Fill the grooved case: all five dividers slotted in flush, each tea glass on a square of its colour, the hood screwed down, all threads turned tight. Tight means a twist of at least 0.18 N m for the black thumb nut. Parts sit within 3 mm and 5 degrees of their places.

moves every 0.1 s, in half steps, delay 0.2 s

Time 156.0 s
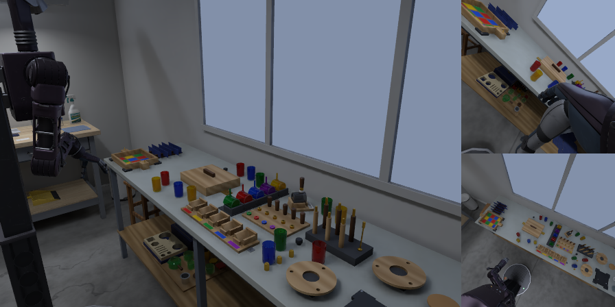C518 R339633605500600500578500562081t513490603i518589604m503590605r489590602l476588586e336591523

hold
B501502500
B502506502
B504512503
B506518505
B508524506
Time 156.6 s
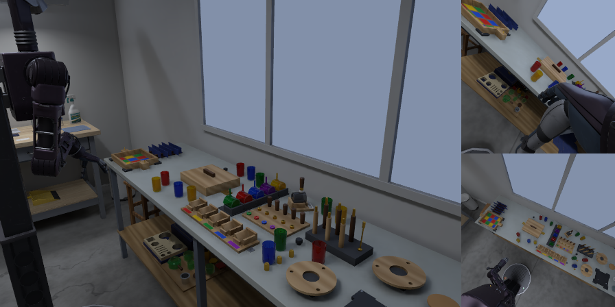C518 R338632607500600500578500562081t513490603i518589604m503590605r489590602l476588586e336591526

B510530508
B512535509
B514540511
R500502504 B515544512
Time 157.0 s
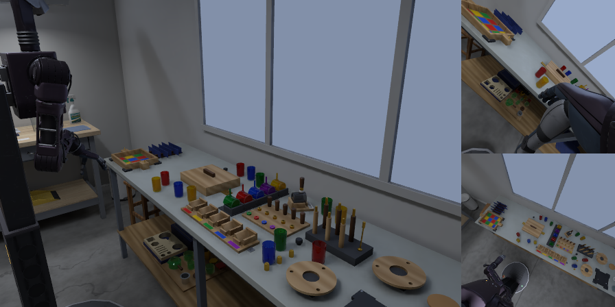C518 R332632620500600500577500564081t513490603i518589604m503590605r489590602l476588586e331591539

B517549513
B518553514
B519556515
B520560515
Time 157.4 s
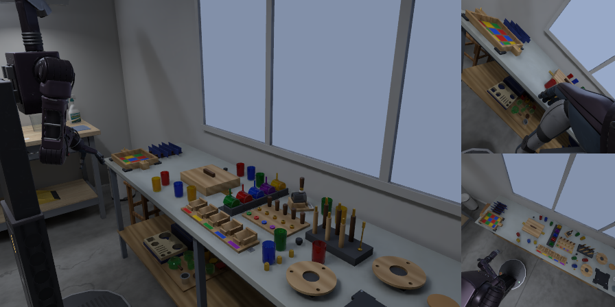C518 R323633639500600500574500567081t513490603i518589604m503590605r489590602l476588586e326591555

R500500502 B521563516
B521565517
B522566518
B523567518
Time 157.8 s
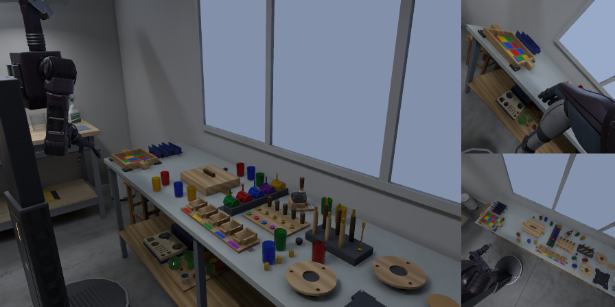C518 R306633670500600500571500571081t513490603i518589604m503590605r489590602l476588586e313591588

B523569518
B523569518
B523568518
B523567518
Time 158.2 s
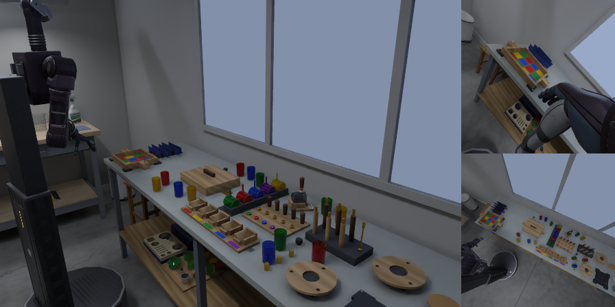C518 R288633699500600500567500575081t513490603i518589604m503590605r489590602l476588586e299591618

B522565517
B521565517
B520563516
B520559515
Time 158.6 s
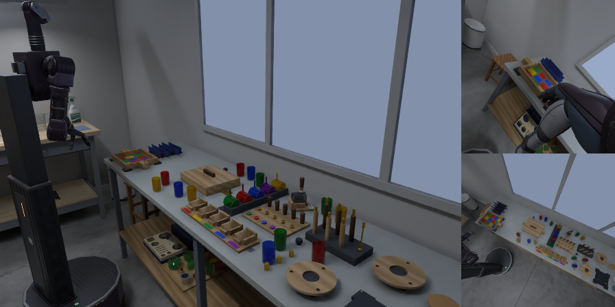C518 R269633725500600500563500578081t513490603i518589604m503590605r489590602l476588586e284591645

B519555515
B517551514
B516547512
B515543511
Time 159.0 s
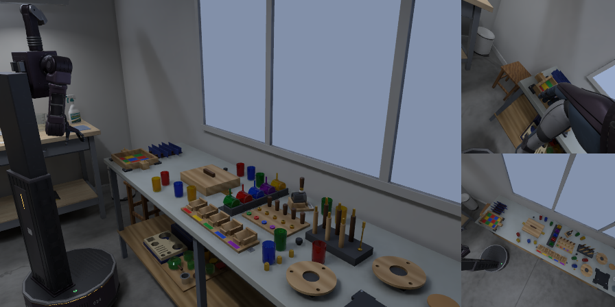C518 R251633748500600500559500581081t513490603i518589604m503590605r489590602l476588586e271591668

B513538510
B511533509
B509527507
B507521506
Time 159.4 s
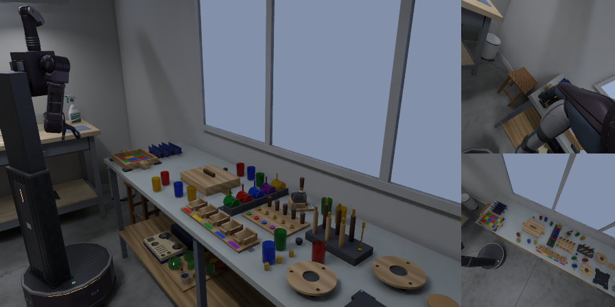C518 R238633763500600500556500583081t513490603i518589604m503590605r489590602l476588586e260591684

B506515504
B504510502
hold
hold
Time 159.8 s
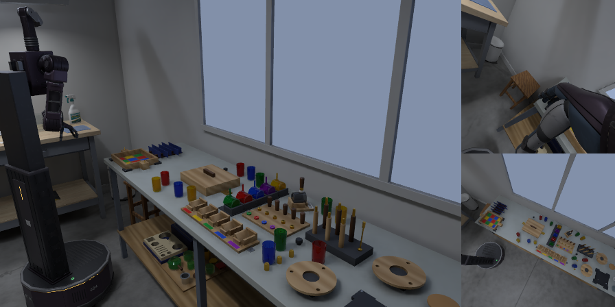C518 R233633769500600500555500583081t513490603i518589604m503590605r489590602l476588586e256591690

hold
hold
hold
hold
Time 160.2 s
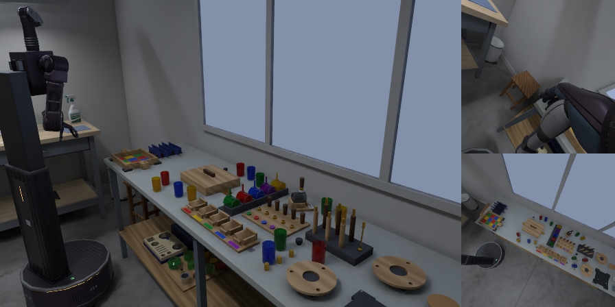C518 R233633768500600500555500583081t513490603i518589604m503590605r489590602l476588586e256591690

hold
Rr500499500
Ri501500500m501500500r500483501l501493503
Ri502500500r501456489l503469505
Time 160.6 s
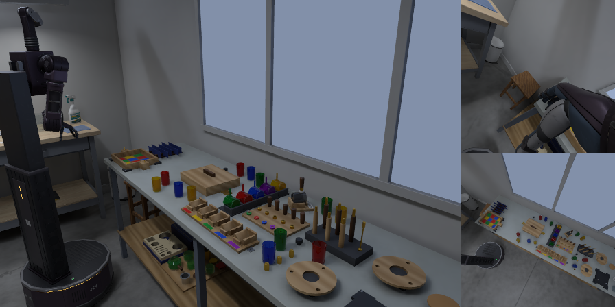C518 R233633769500600500555500583081t513490603i518589604m503590605r489590602l476588586e256591690

Rm502500500r502447464l506449489
Rr502464455l505454464
Rr501487466l505477460
Rl501497475
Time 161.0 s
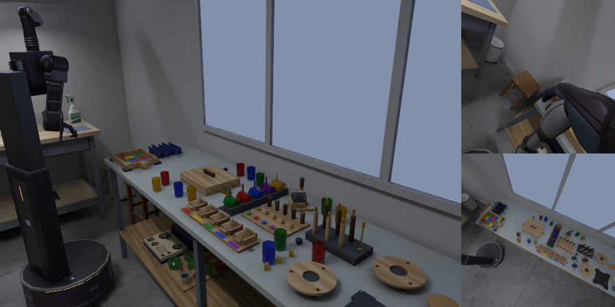C518 R233633769500600500555500583081t513490603i520589604m505590605r491534571l482536576e256591690

Rr500500496l500500494
Rr500500498l500500498
R500502504
R501502508502496500500
R502504516502492500500e522506515
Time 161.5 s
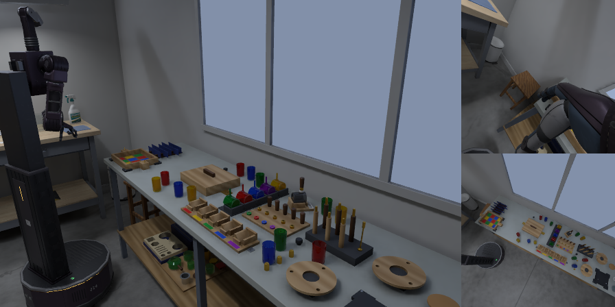C518 R233633769500600500555500583081t513489603i520589604m505590605r491533556l482532551e256591691

R505508523502488500500e537508526
R509512529504484500500e548508536
R514516536504480500500e560506541
R524520541502478500500e569502550
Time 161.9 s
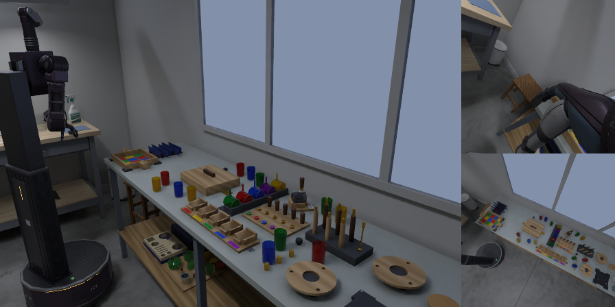C518 R234634772500600502550498587081t513489603i520589604m505590605r491533556l482533550e260592693

R535524544500478498500e580498557
R547524546498478498500e588490562
R565524548496478496500e597480569
R587524550493482493500e604468572
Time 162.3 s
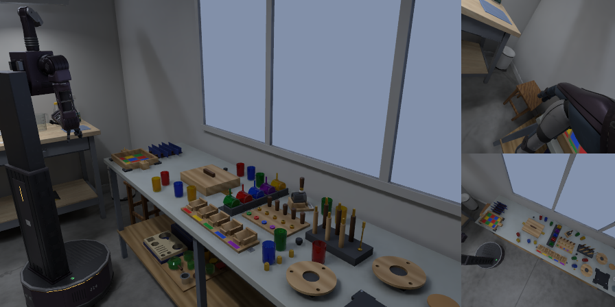C518 R241639782501600503534497594081t513489603i520589604m505590605r491533556l482533550e278592707

R609520551491486491500e606454574
R631510555489492489500e610440573
R647496555487500488500e607426569
R665480555487506488500e604414562
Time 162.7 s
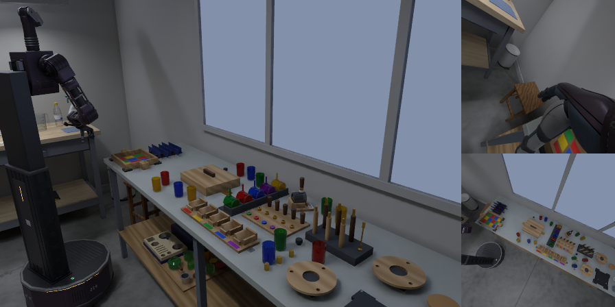C518 R263643792507600498524500597081t513489603i520589604m505590605r491533556l482533550e300583722

R679462555489514489500e601402554
R685442551493520491500e594394545
R688422546497526494500e587386534
R687402541499532494500e576380525
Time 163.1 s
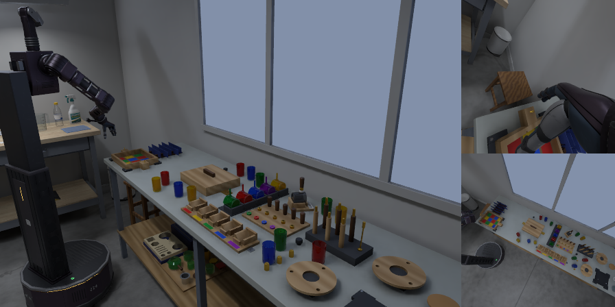C518 R299636802514598490532505594081t513489603i520589604m505590605r491533556l482533550e320564733

R677388532502536496500e565382513
R664378527508536499500e556386502
R647374517512536501500e547394491
R634372511514534502500e538400486
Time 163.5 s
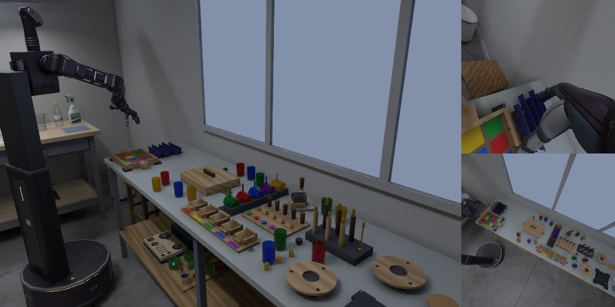C518 R336615809513598488554503584081t513489603i520589604m505590605r491533556l482533550e334540736

R616378503516532502500e528410485
R597388499518528504500e522422482
R579398497518526504500e516434482
R559418495514520504500e512450485
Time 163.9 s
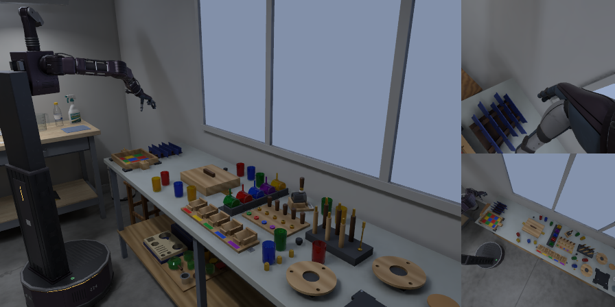C518 R361590811509600497572496570081t513489603i520589604m505590605r491533556l482533550e341521732

R545436495510516501500e508462487
R529456495508510501500e505474491
R512474497e503486490
R500490500502502500500
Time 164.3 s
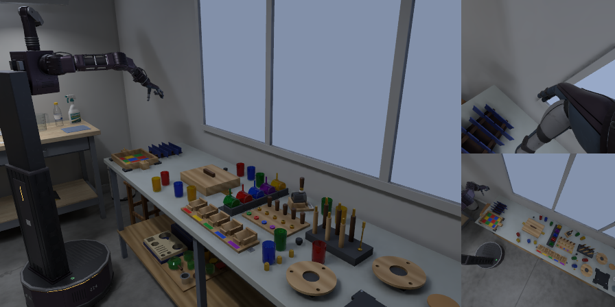C518 R372576810507600504580492560081t513489603i520589604m505590605r491533556l482533550e342513730

R496498500
hold
hold
hold
hold
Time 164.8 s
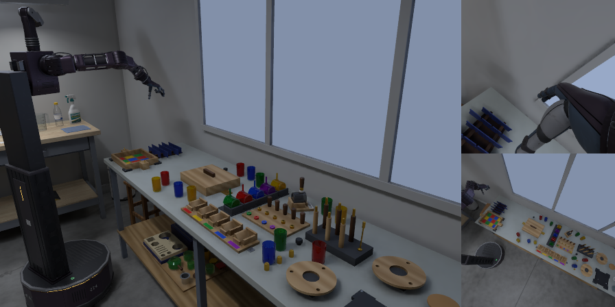C518 R372575810507600505580492559081t513489603i520589604m505590605r491533556l482533550e343512729

R494498497
hold
hold
hold
R496498500
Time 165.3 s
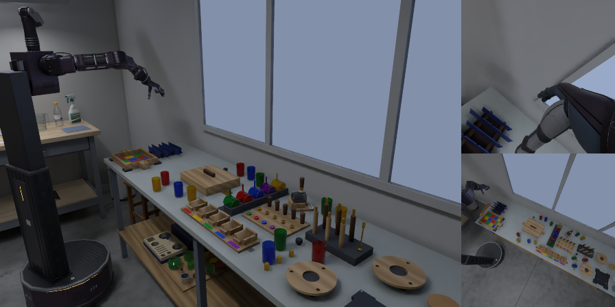C518 R372575810507600505580492559081t513489603i520589604m505590605r491533556l482533550e343512729

R496504500
R496512500e500514500
R496520500e500524500
R496528500e500532498
R496536500e500538498
R498542500e500544500
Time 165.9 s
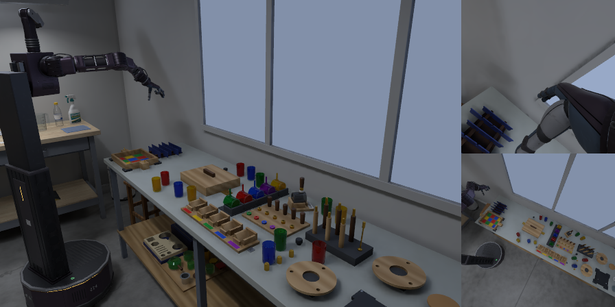C518 R372579810507600505580492559081t513489603i520589604m505590605r491533556l482533550e343517729

R498550500e500552502
R496556500e500556502
R496556500e500554502
R496542500e500542500
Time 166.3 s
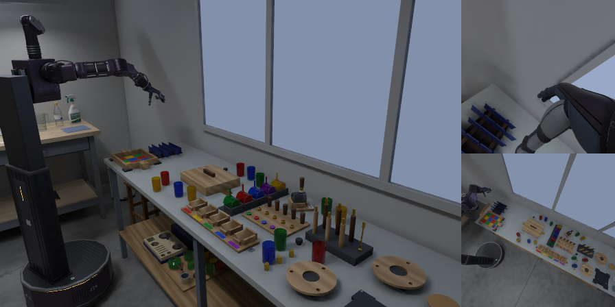C518 R372587810507600505580492559081t513489603i520589604m505590605r491533556l482533550e343524729

R496532500e500534498
R496532498e500534498
R496538498e500540498
R498542500e500546498
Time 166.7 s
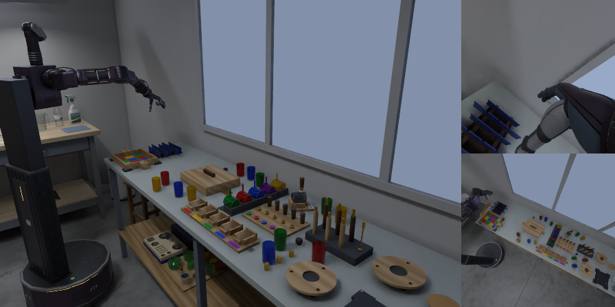C518 R372598810507600505580492559081t513489603i520589604m505590605r491533556l482533550e343535729

R498540500e500544500
R498542500e500544500
R496540500e500542500
R496540500e500542500
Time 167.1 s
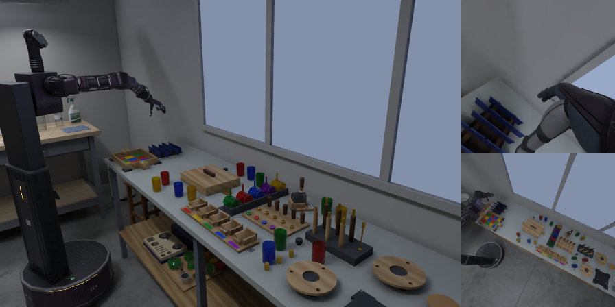C518 R372606810507600505580492559081t513489603i520589604m505590605r491533556l482533550e343544729

R496534500e500538500
R496540500e500542500
R496542500e500544498
R496540500e500542500
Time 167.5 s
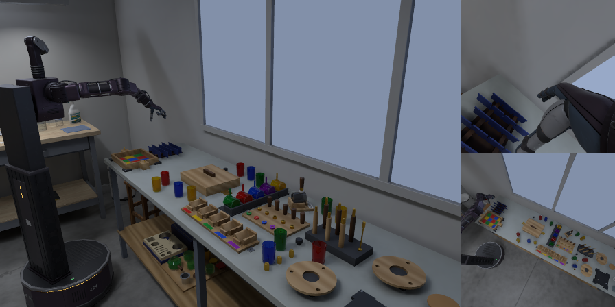C518 R372615810507600505580492559081t513489603i520589604m505590605r491533556l482533550e343552729

R498538498e500540498
R498542500e500546498
R498544500e500548500
R498542500e500544500
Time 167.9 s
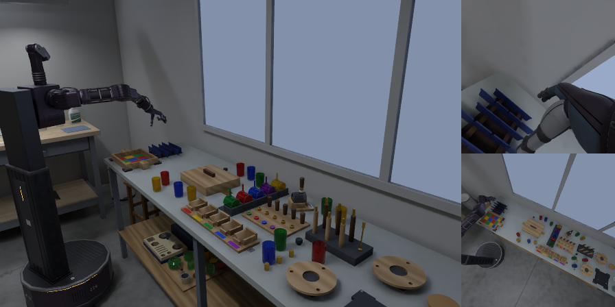C518 R372622810507600505580492559081t513489603i520589604m505590605r491533556l482533550e343559729

R496534500e500536498
R496534498e500536498
R496540498e500542500
R498548500e500550502
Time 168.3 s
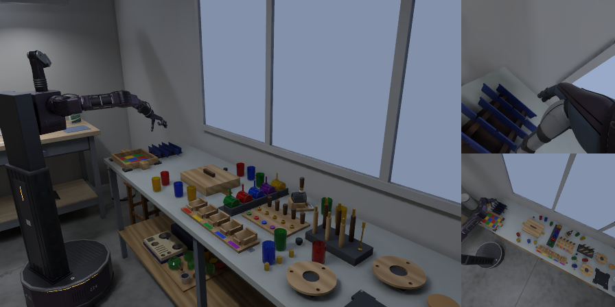C518 R372632810507600505580492559081t513489603i520589604m505590605r491533556l482533550e343569729

R498548500e500550500
R498544500e500546500
R496542500e500544500
R496542500e500546500
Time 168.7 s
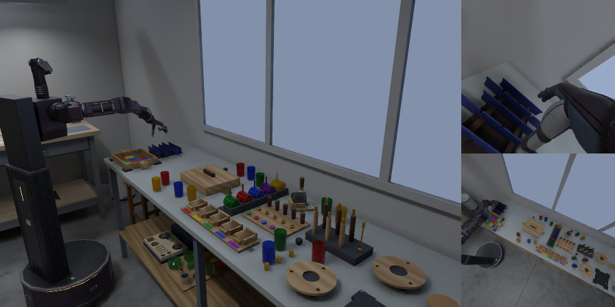C518 R372642810507600505580492559081t513489603i520589604m505590605r491533556l482533550e343579729

R496540500e500544498
R498532500e500540498
R498524500e500530498
R498516498e500518496
